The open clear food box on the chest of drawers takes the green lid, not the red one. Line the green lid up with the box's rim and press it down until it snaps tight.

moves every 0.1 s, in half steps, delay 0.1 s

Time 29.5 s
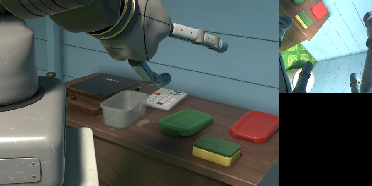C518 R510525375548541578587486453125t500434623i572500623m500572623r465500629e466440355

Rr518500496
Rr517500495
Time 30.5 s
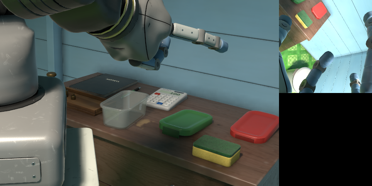C518 R510525375548541578587486453126t500433623i572500623m500572623r510500608e466440355

Rr505500492
R504500509499494503500t500499500r503500494
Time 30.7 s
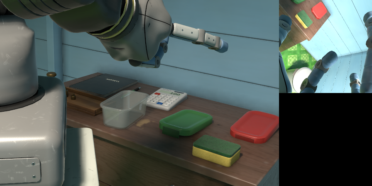C518 R510525375548541578587486453126t500433623i572500623m500572623r513500603e466440355

R516506535490474511500r502500494
R530512561482454519500r501500494
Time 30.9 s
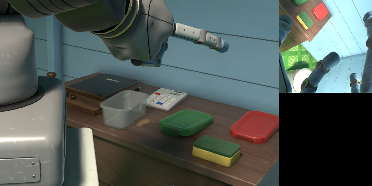C518 R510525376544542579589487457126t500433623i572500623m500572623r514500600e466440355

R540516578476446524500r501500495
R545518587471448524500r501500495
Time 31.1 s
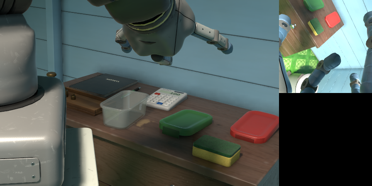C518 R514527384524552582597492477126t500432623i572500623m500572623r515500596e470440359

R547520597467454524500
R548522605463460521500r500500497
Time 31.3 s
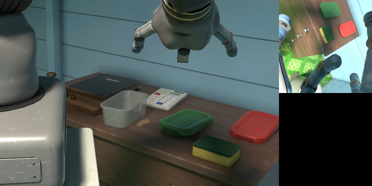C518 R519530393503562578600500496126t500432623i572500623m500572623r516500594e476441364

R550524609463472515500
R551524611462484509500r500500499
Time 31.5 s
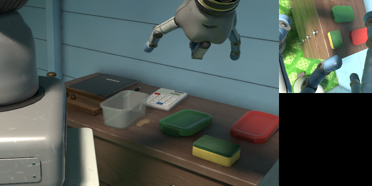C518 R525533407485575565599510511126t500432623i572500623m500572623r516500592e484444374

R547526613463494506500
R544526610468502502500
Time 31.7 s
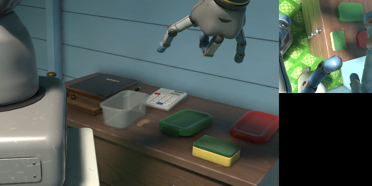C518 R530536416482581555598513513126t500432623i572500623m500572623r516500592e486445378

R539528610472510495500
R537530610475514494500
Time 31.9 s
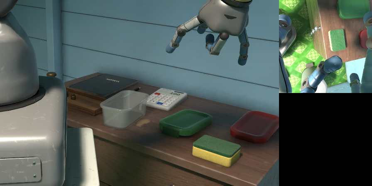C518 R536540431483589543599514509126t500432623i572500623m500572623r516500592e492450389

R531532611479520492500
R526536609482524490500
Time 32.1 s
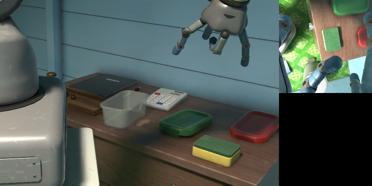C518 R539544443488592536599512501126t500432623i572500623m500572623r516500592e494455397

R518538611488526488500
R509542610491528489500
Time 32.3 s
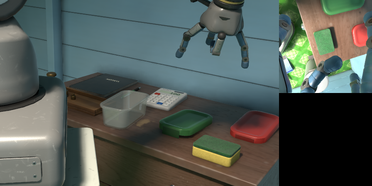C518 R542548455495595532599508491126t500432623i572500623m500572623r516500592e495460405

R496546607495530489500
R485552606498530490500
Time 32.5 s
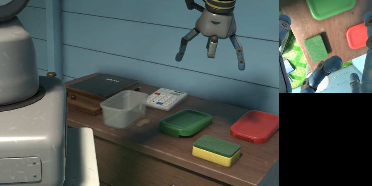C518 R542552464500595530599505484126t500432623i572500623m500572623r516500592e495462409

R477558599500530491500
R473568589503532492500
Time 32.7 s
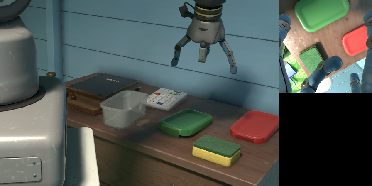C518 R541557476507596529596501473126t500432623i572500623m500572623r516500592e494468416

R476580577505534496500
R484586560505534497500
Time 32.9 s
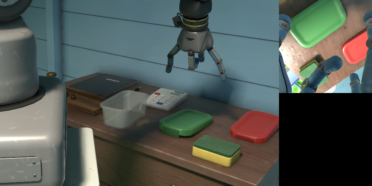C518 R538565486512595528592499462126t500432623i572500623m500572623r516500592e492475423

R492580539507530497500
R498566521505526497500
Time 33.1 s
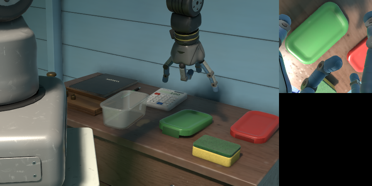C518 R536577493518594528586499449126t500432623i572500623m500572623r516500592e491487430

R503538505504516498500
hold
